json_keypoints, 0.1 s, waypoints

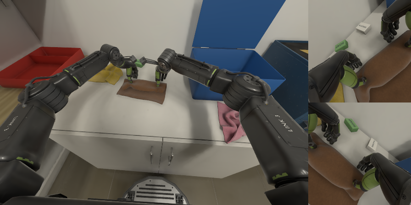R 649 10 44, -5 9 -99, 100 5 -4, 36, tips 15 21 124, 21 72 125, 4 73 125, -13 73 121, -27 76 109. L 673 161 43, -8 -8 -99, -95 32 5, 37, tips 15 -22 125, 21 -73 125, 4 -73 125, -13 -73 122, -28 -75 110. Base. Head 3 49. Camera 102 5 484, 66 3 -75, 5 -100 0
{"right": {"points": [654.4, -1.3, 162.9, 620.6, 8.7, 44.7, 676.9, 11.3, 42.3], "thumb": [15.1, 21.2, 124.3], "index": [21.2, 72.1, 125.3], "middle": [4.2, 73.2, 125.1], "ring": [-12.6, 73.3, 121.3], "little": [-27.0, 75.6, 109.3]}, "left": {"points": [682.0, 170.1, 162.5, 646.0, 170.0, 44.6, 699.7, 151.9, 41.9], "thumb": [14.9, -21.7, 124.5], "index": [20.8, -73.3, 125.0], "middle": [3.9, -73.5, 125.0], "ring": [-12.7, -72.7, 121.6], "little": [-27.9, -74.5, 109.6]}, "base": [0.0, 0.0, 0.000], "head": [0.049, 0.850]}

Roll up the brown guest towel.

{"right": {"points": [657.7, -1.1, 146.9, 621.6, 9.4, 29.4, 678.4, 12.0, 26.0], "thumb": [15.2, 20.7, 124.3], "index": [21.2, 72.3, 125.3], "middle": [4.3, 72.7, 125.1], "ring": [-12.6, 73.6, 121.3], "little": [-27.2, 76.2, 109.3]}, "left": {"points": [683.2, 171.0, 146.7, 646.9, 170.3, 29.0, 699.5, 152.6, 26.0], "thumb": [15.0, -21.3, 124.3], "index": [20.8, -71.7, 125.0], "middle": [3.9, -72.2, 125.0], "ring": [-12.7, -72.6, 121.6], "little": [-27.9, -75.1, 108.6]}, "base": [0.0, -0.1, 0.000], "head": [0.032, 0.844]}
